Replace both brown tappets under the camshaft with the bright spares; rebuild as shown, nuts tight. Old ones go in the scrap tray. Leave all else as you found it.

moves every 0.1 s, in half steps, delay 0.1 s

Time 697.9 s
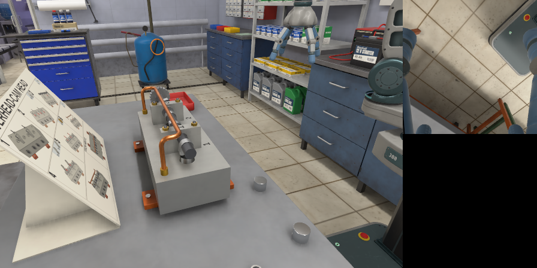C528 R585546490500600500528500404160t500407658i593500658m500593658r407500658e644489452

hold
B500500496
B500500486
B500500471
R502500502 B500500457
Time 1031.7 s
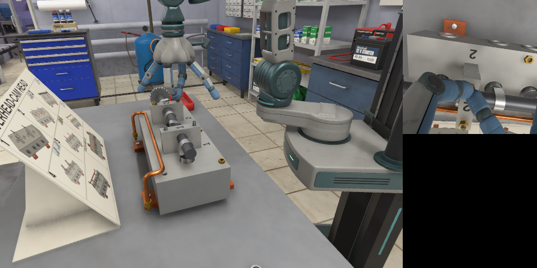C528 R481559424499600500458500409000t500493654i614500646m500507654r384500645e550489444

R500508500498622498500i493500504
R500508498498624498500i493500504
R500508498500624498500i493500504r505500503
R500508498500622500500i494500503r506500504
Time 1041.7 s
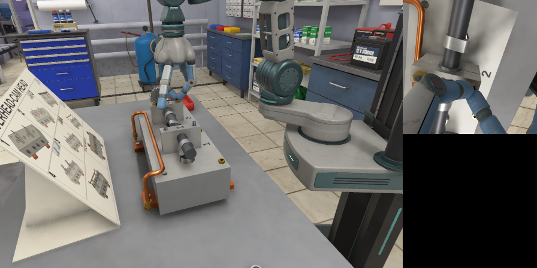C528 R481559423499600500597501474000t500493655i622500640m500508655r378500639e549490448

R500508500500618498500t500503499i496500503m500495498r503500502
R500508500500624498500t500504499i496500503m500494498r501500501
R500508500500624498500t500505498i497500503m500493497e500500496
R500508500500624498500i497500502m500492496
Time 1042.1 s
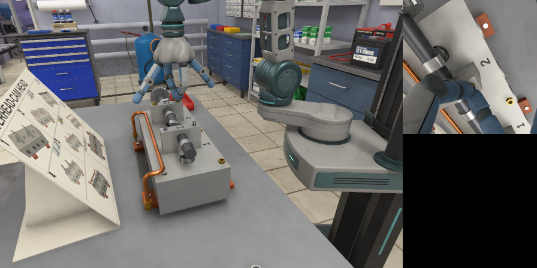C528 R481559423499600500545500411000t500493656i618500643m500507655r380500642e549489446

R502508500500624498500t500506497i497500502m500491495r501500501
R502508500500624498500t500507496m500489494
R500508498500624500500
R500508498500624500500t500508495i499500501m500487492
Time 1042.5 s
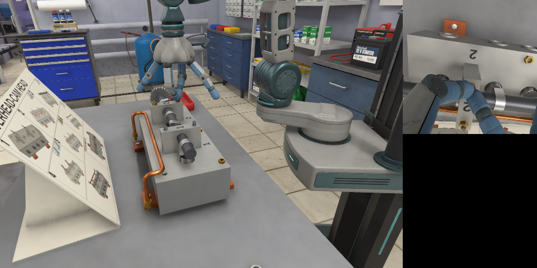C528 R481559424500600500458500409000t500493656i615500645m500507655r381500643e550489444

R500508498498624498500
R500508498498624498500t500510494i498500502m500485491r501500501
R500508498500622500500t500511494i498500502m500484490
R500508498500622500500
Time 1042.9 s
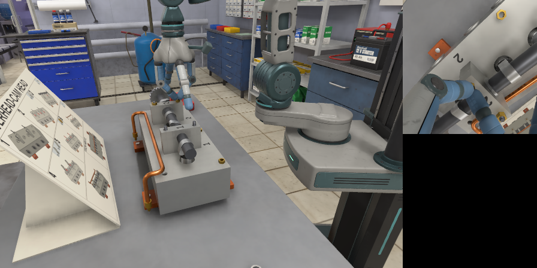C528 R481559424500600500403500476000t500493656i614500646m500507655r382500643e551489441

R500508498498624500500t500512493m500482488r501500501
R500508498498624500500t500513492i501500499m500481487
R500508498500624500500e501500486
R498508498500624498500t500514491i501500499m500479486r501500501
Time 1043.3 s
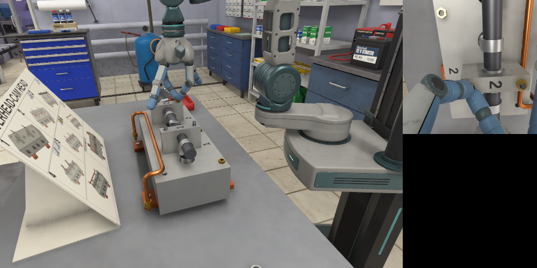C528 R481559424500600500421500561000t500493656i613500647m500507655r383500644e552489437

R498508498498622500500t500515491i498500501m500478485
R498508498500622500500t500516490i496500502m500477484r502500501
R498508498500624500500i496500503m500476483
R498508498500624500500i497500502
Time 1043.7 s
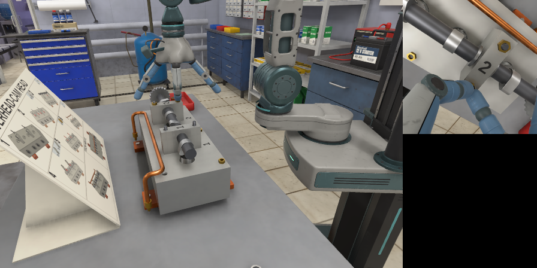C528 R481559424500600500497500600000t500493656i611500648m500507655r384500645e552488433

R498506498500624500500t500510493i502500499m500484489r498500498
R498502498500608500500t500497499i509500493m500500498r494500495
R498500500500526500500t500488502i514500489m500511502r492500493
R500498500500438502500t500487503m500513503
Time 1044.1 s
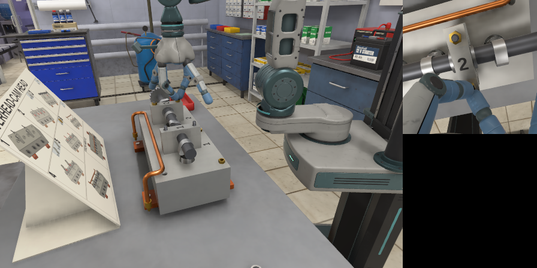C528 R481559423500600500568500574000t500492654i615500646m500508655r382500643e552488427

R500498500500392500500t500489502i507500494m500514503
R500498500500384500500t500496500m500506501
R500500500500382500500m500501500e496498530
R500500500500382500500t500501500
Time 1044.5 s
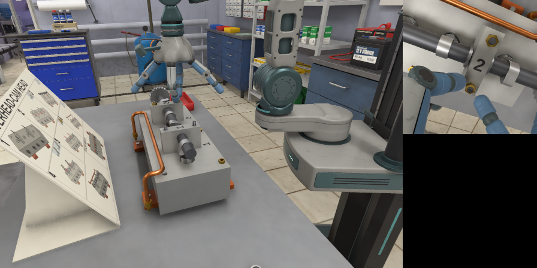C528 R481559423500600500499500600022t500480657i624500638m500521658r377500638e552489431

R500500502500382500500
R500500500500384500500
R500500500500384500500
R500500500500384500500
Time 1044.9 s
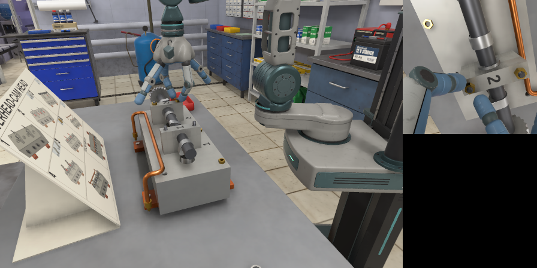C528 R481559423500600500423500564020t500481657i624500638m500520657r377500638e552488436

R500500500500382500500
R500500500500382500500
R500500500500384500500
R500500500500384500500
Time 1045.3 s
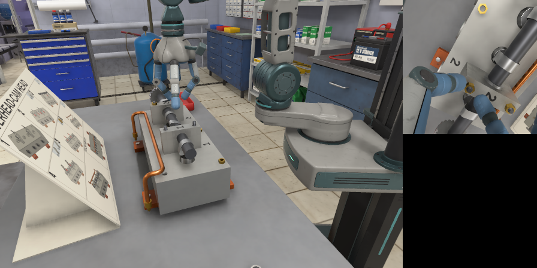C528 R481559423500600500401500483020t500481657i624500638m500520657r377500638e551488440

R500500500500382500500
R500500500500382500500
R500500500500384500500
R500502500500384500500
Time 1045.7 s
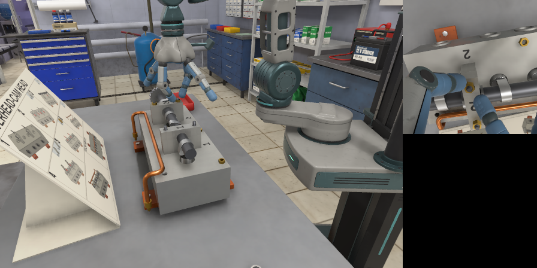C528 R481559423500600500449500414020t500481657i624500638m500520657r377500638e550489443

R500502500500384500500
R500502500500390502500
R500504500500430502500
R500508500
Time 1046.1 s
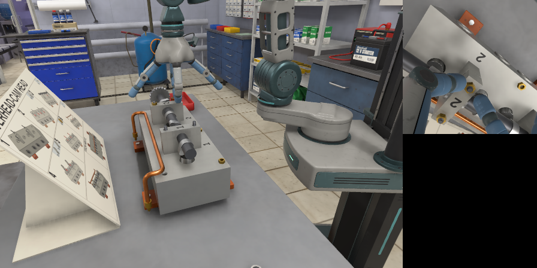C528 R481559423500600500527500404020t500481657i624500638m500520657r377500638e549489445

R500508500
hold
R500500500500500500500
hold
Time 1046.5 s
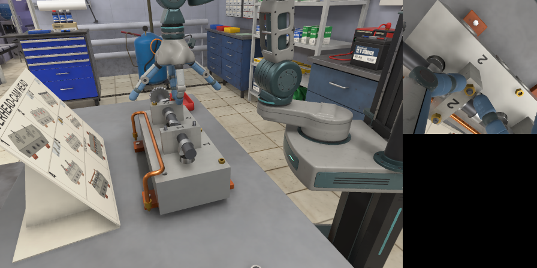C528 R481561423500600500531500405020t500481657i624500638m500520657r377500638e549489446

R500500500
Rt500504500m500495500r499500500
hold
Rt500504500m500495500
Rt500505500m500495500
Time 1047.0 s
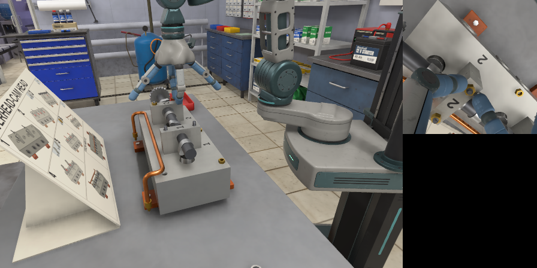C528 R481561423500600500531500405014t500483657i624500638m500517658r376500638e549489446

Rm500495500
Rt500501499m500499499
Rt500512492i497500503m500480488r502500502
Rt500524483i494500505m500464472r505500504
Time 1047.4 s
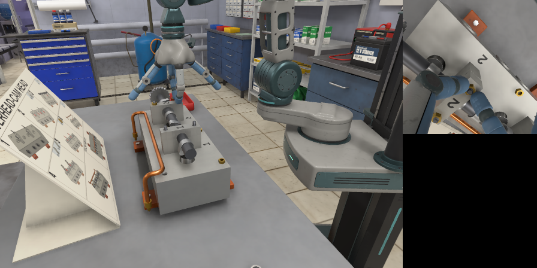C528 R481560423500600500531500405009t500486658i624500638m500514658r376500638e549489446

Rt500530478i493500506m500457461r507500506
Rt500522484i493500505m500467470r507500506
Rt500523483i493500505m500466469r507500505
Ri493500505m500465468r507500505
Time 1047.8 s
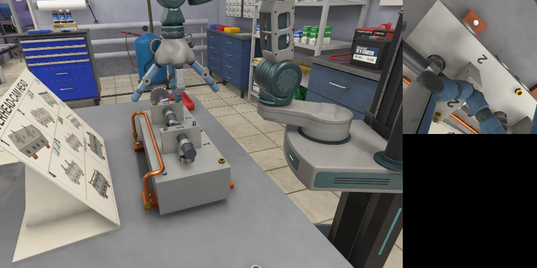C528 R481560423500600500531500405000t500492654i616500644m500506654r383500644e549489446

Rt500524482i493500505m500464467r507500505
Rt500525481i493500505m500464465r507500505
Ri493500504m500463465r507500505
R500504502500506500500i493500504r507500504
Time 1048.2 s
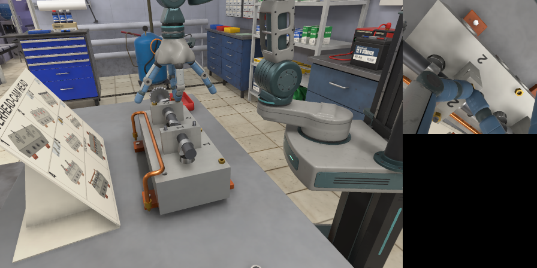C528 R481560423500600500531500405000t500492654i608500650m500506654r391500650e549489446

R500504502500530500500i492500504r504500502
R500504502502558498500i493500504
R500504500502572498500i494500503r503500501
R500504502500576500500r504500502
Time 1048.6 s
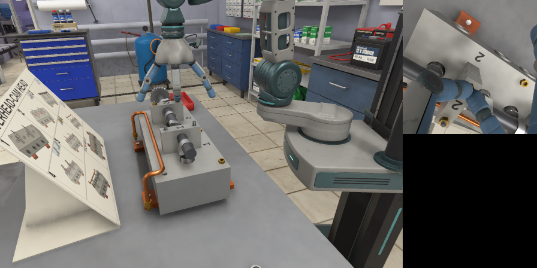C528 R481560423500600500511500401000t500491654i601500654m500506654r396500653e549489445

R500504502500576500500
R500504502500576500500r504500502
R500506500500578498500e498502498
R500506500500572498500
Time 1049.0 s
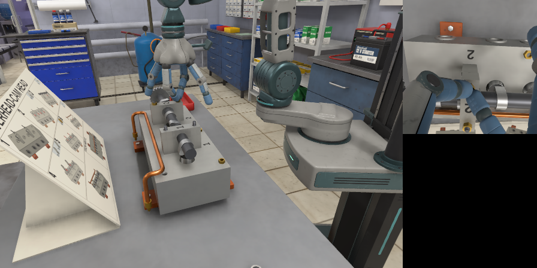C528 R481560423499600500453500412000t500491654i597500656m500507654r401500655e550489443

R498506502500546500500
R498506502500520500500
hold
hold
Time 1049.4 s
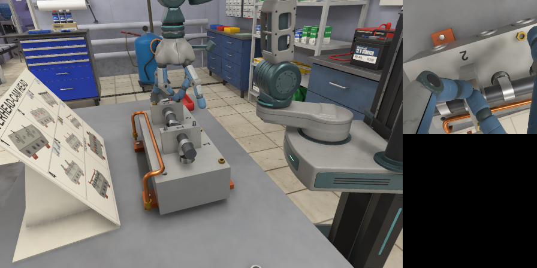C528 R481560423500600500431500428000t500491654i597500656m500507654r402500656e550489443

R498506502500530500500
R498506502500558500500
R498506502500572500500
R500506502500568498500
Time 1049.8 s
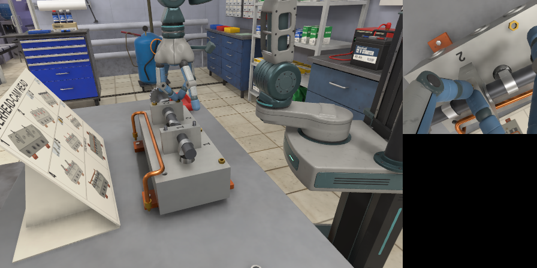C528 R481560423499600500414499448000t500492653i597500656m500506654r402500656e550489443

R500506502500544498500
hold
R500506502502506500500
hold
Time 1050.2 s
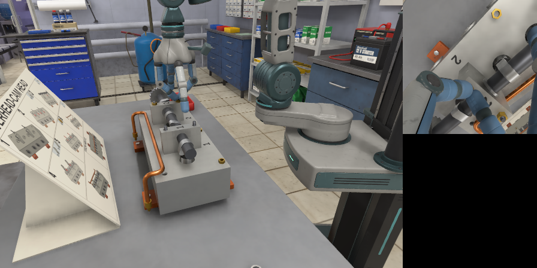C528 R481560423500600500404499471000t500491654i597500656m500507654r402500656e551489441

hold
hold
R500506504500526498500
R500506504500552498500
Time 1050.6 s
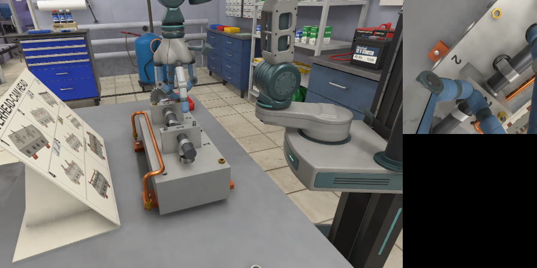C528 R481560423499600500404499473000t500491654i597500656m500507654r402500656e551489441

R500508502500562500500
R500508502500558500500
R500508504500538498500
R500508504500516498500
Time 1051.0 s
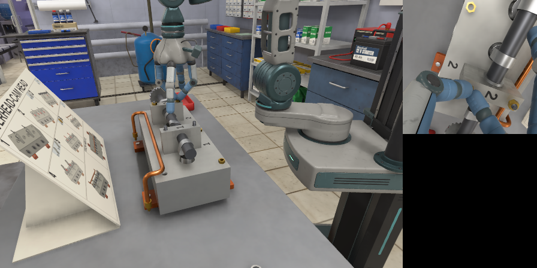C528 R481560423499600500400499508000t500491654i597500656m500507654r402500656e551489440

hold
hold
R500500500500500500500
hold
hold
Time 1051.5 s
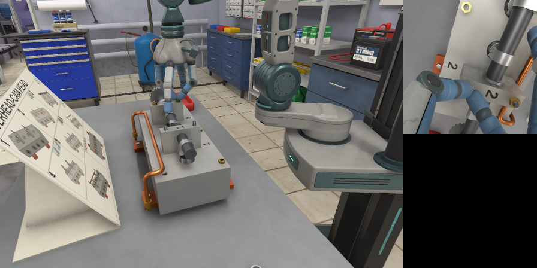C528 R480560423500600500401500514000t500491654i597500656m500507654r402500656e551489439

hold
Rt500524483i501500499m500464467r499500500
Rt500514491i510500495m500477482r490500495
Rt500498500i518500489m500500498r483500490
Rt500490503i521500487m500512503r478500485
Rt500488504i518500487m500514504r482500487
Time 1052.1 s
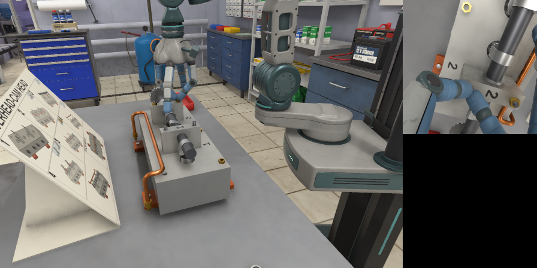C528 R480560423499600500401499514000t500491654i606500651m500507654r394500652e551489439

Rt500489504m500515505r490500492
Rt500497502i506500495m500506502r495500495
Rt500501500m500501500
hold
